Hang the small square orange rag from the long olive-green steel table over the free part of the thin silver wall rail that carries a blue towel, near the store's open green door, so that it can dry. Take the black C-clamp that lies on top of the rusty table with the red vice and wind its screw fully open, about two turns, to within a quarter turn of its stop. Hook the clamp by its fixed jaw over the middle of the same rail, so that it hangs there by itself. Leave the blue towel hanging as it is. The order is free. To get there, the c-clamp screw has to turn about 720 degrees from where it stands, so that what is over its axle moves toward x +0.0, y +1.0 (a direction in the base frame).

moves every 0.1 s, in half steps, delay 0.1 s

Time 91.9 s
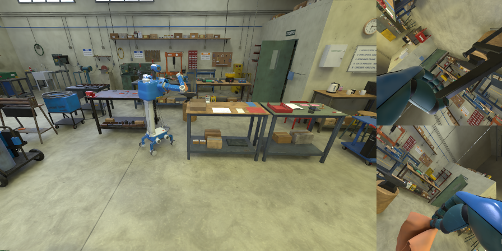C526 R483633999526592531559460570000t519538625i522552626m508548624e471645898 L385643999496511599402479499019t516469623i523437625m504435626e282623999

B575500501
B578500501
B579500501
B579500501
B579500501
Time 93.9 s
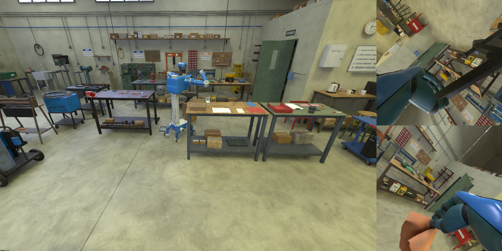C526 R593633999525592531558460571000t519538625i522552626m508548624e586645999 L495643999495511599402479497019t516469623i523437625m505435625e394623999

B558500501
B556500501
B551500501
B549500500
B544500500
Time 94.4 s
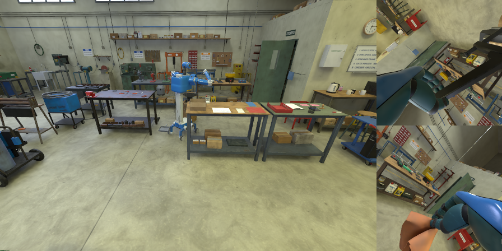C526 R611633999525592531557460571000t519538625i522552626m508548624e602645999 L512644999494511599402479497019t516469623i523437625m506435625e409623999

B541500501
B537500501
B533500500
B529500500
B525500501
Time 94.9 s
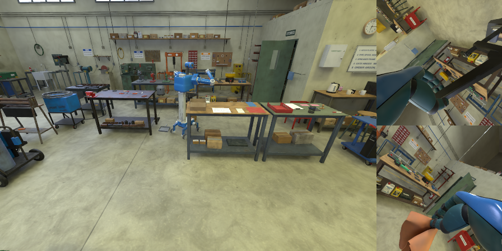C526 R625633999525592531557460571000t519538625i522552626m508548624e618645999 L526644999494511599402479497019t516469623i523437625m506435625e425623999

B520500501
B516500500
B512500500
B508500500
hold
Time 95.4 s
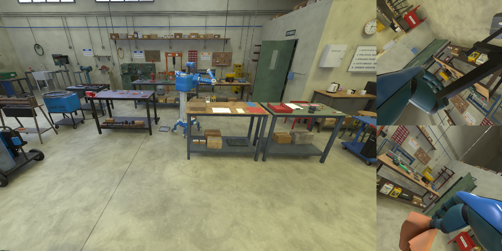C526 R630633999525592531557460572000t519538625i522552626m508548624e623645999 L531643999494511599402479496018t516469623i523437625m506435625e430623999

B503500499
Lt501472488m499515493 B507500498
B513500496
B518500494
B524499492
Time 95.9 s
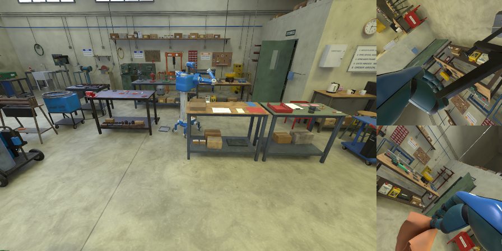C526 R633633999526591531558459571000t519538625i522552626m508548624e625645999 L534643999495511599402479497019t516469623i523437625m505435625e433623999

B529499490
B535498489
B540498488
B544498486
B548498484
